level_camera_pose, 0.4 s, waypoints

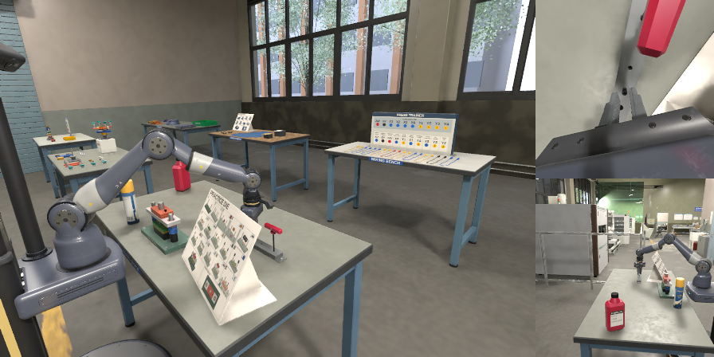R -75 527 1020, 0 100 0, -32 0 -95, 20. Base. Camera 580, -1 29 96, 100 4 0
R481632505500600500468500405020 B500500500

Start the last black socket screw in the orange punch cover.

R481635505
